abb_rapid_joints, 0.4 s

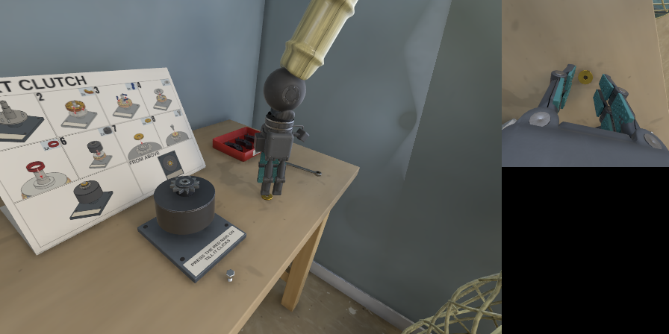R joints 138 18 -9 115 -20 -22 4, 636 -398 47, 0 0 -100, 5 100 0, 44. Torso joints 669. Camera 804 76 375, -20 -84 -50, -98 18 10
MoveAbsJ [138.3,17.8,-8.5,115.1,-20.4,-22.2,3.8], vmax, fine, tool0;
g_MoveTo 43.8;
Set_torso [668.8];

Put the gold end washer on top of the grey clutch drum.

MoveAbsJ [137.1,17.8,-8.4,114.7,-20.4,-21.4,3.8], vmax, fine, tool0;
